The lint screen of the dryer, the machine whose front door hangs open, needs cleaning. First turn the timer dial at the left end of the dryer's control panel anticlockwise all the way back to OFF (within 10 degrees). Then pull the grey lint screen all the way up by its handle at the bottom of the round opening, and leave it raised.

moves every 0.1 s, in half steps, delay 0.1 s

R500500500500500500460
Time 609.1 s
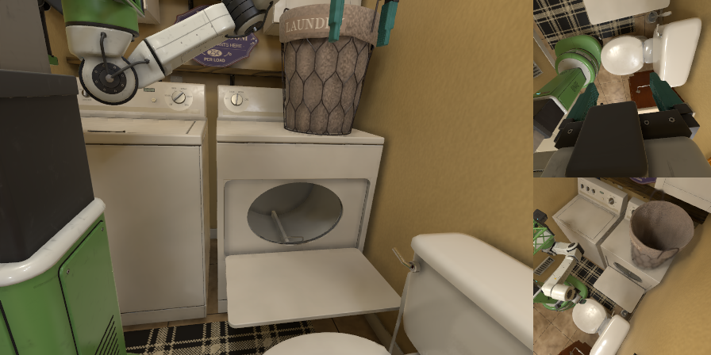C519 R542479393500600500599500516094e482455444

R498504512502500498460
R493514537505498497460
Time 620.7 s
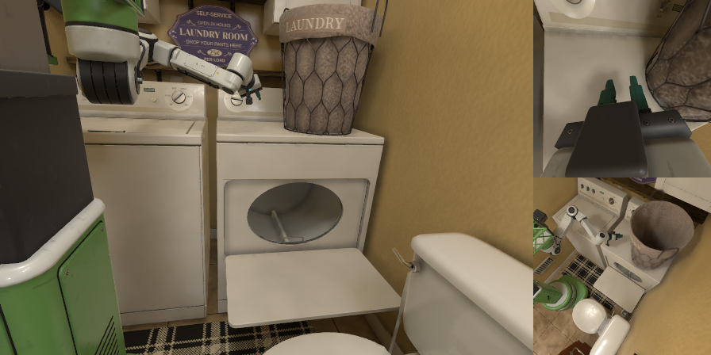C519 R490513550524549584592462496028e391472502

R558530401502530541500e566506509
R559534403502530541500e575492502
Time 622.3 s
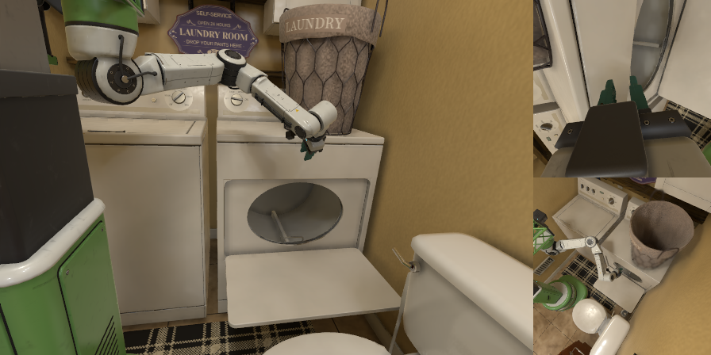C519 R542564500494571571531569434028e470489482

R528564524499504528500
R519548520498502520500
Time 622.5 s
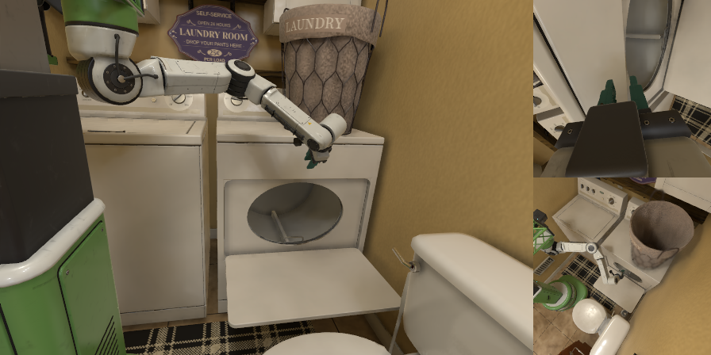C519 R546570502488570570521571433028e477497476

R510528514500502510500
R504512509
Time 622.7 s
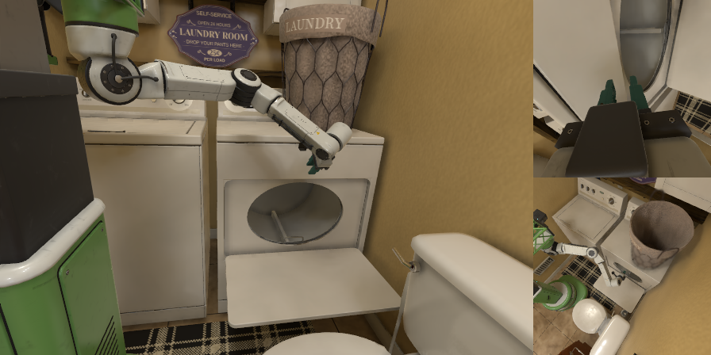C519 R548577504482569570514572432028e481503471

hold
hold
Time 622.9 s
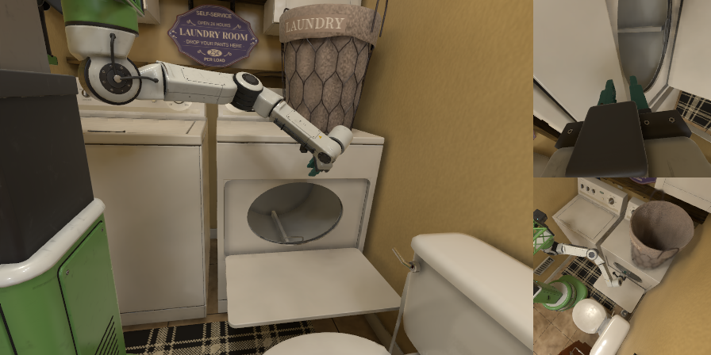C519 R549579505480569570511573432028e482505469

hold
hold
hold
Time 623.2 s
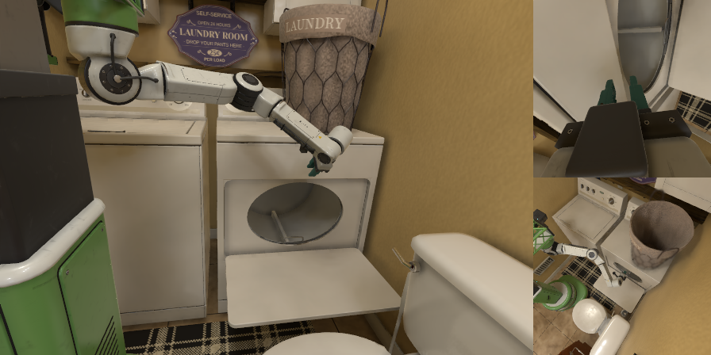C519 R549579505480569570511573432028e482505469

R500504500e500510502
R500514500e498518502
R498524500e500526502
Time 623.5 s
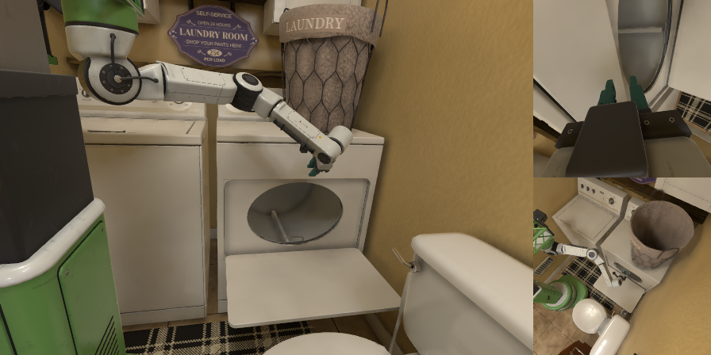C519 R549580505481569570511573432028e482506470

R498530500e500532502
R500540500e500538500
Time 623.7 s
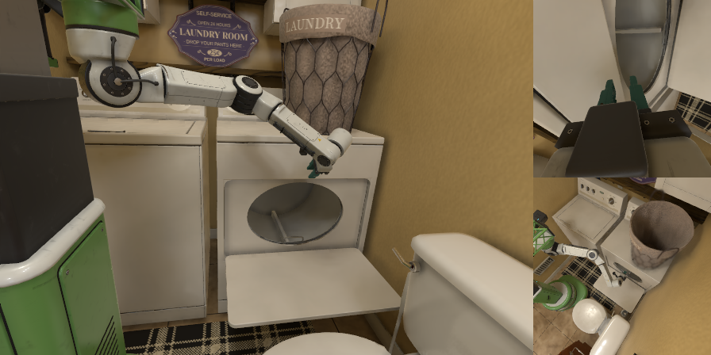C519 R549582505481569570511573432028e482508470

R500546502e502544498
R500552500e502550498
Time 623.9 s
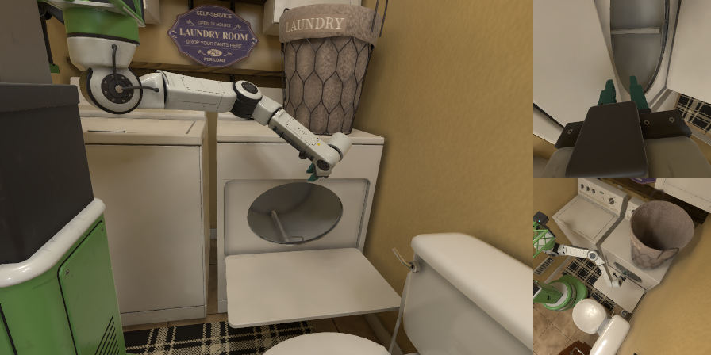C519 R549586505480569570511573432028e482512470

R500548500e502548498
R500546500e500546500
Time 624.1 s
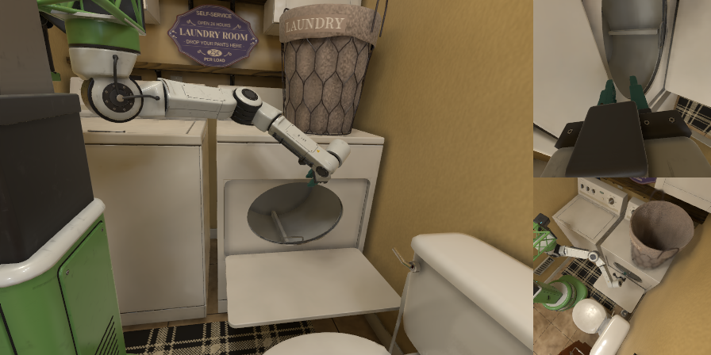C519 R549591505480569570511573432028e482517470

R500544500e500546500
R500540500e500542500
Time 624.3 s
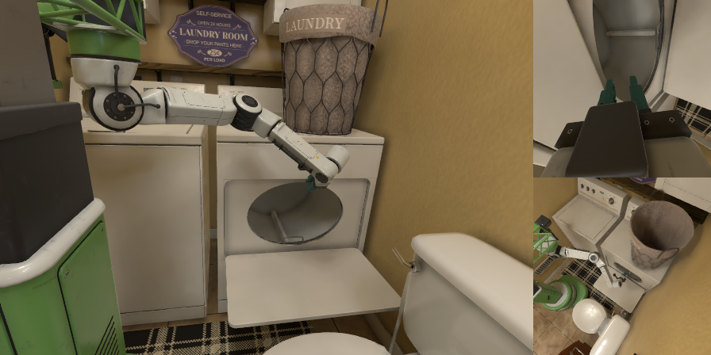C519 R549597505480568570511573432028e482522469

R500534500e500534500
R500534500e500534500
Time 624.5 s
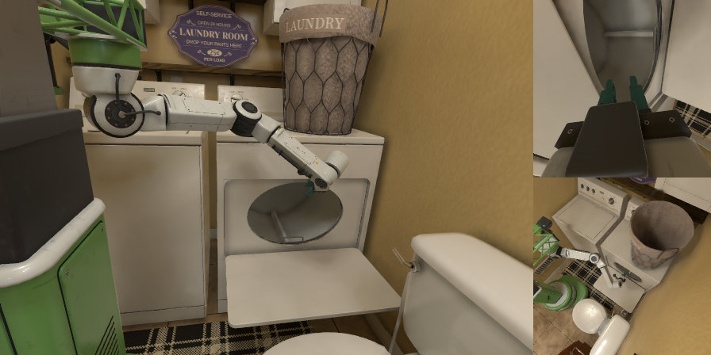C519 R549601505480569570511573432028e482527469

R500532500e502534500
R500538500e500538500
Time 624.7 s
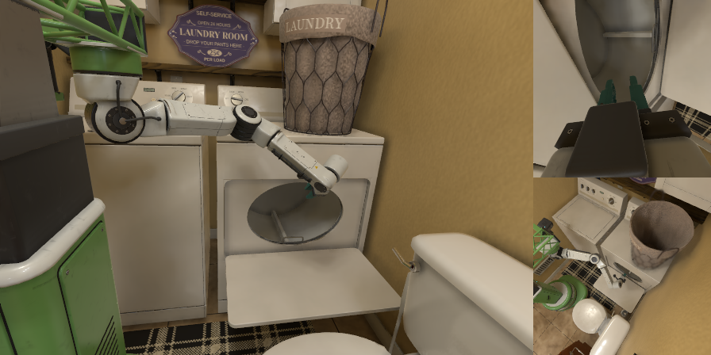C519 R549604505480569570511573432028e482530469

R500540498e500540500
R498544500e500544500
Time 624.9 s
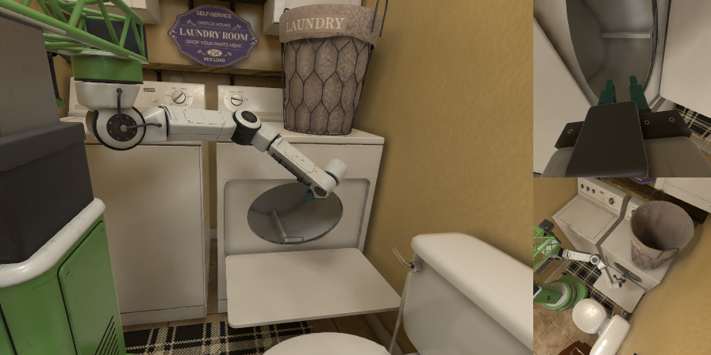C519 R549609505480569570511573432028e482534469

R500528500e500530500
R500528502e500528500
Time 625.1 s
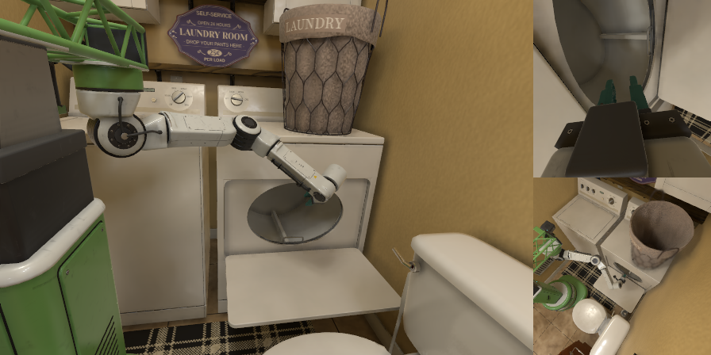C519 R549613505480569570511573432028e482539469

R500530500e502530500
R498540500e502538500
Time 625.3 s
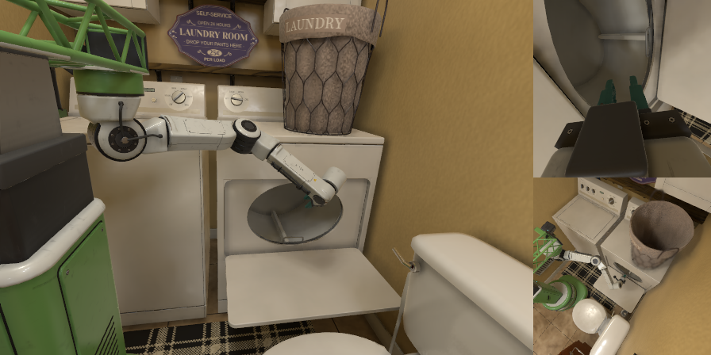C519 R549616505481568570511573432028e482541469

R500538498e502542500
R500542500e500544500
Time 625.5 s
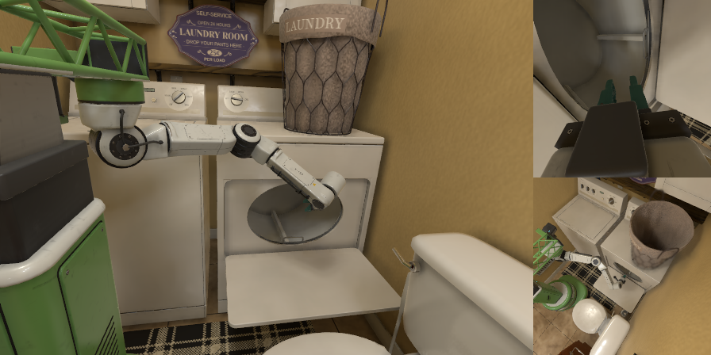C519 R549620505480568570511573432028e482545469

R500536500e500538500
R500532500e500532500
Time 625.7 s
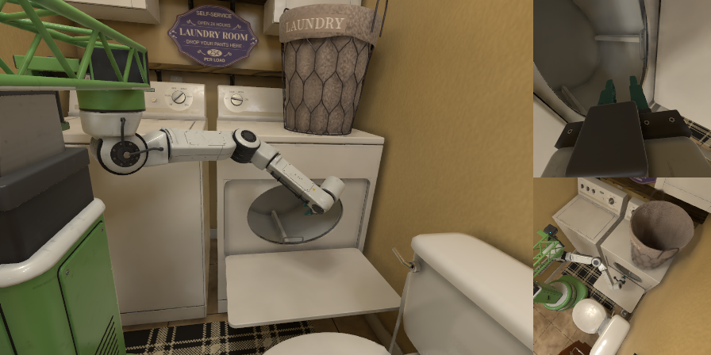C519 R549624505480569570511573432028e482550469

R500532500e500532500
R500534500e500534500
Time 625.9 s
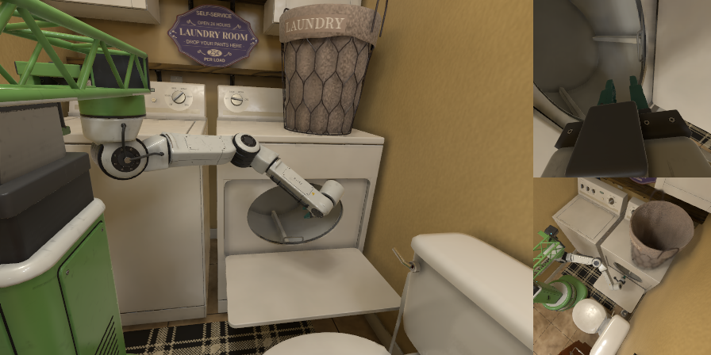C519 R549628505480569570511573432028e482553469

R500534500e500534500
R500538500e500538500
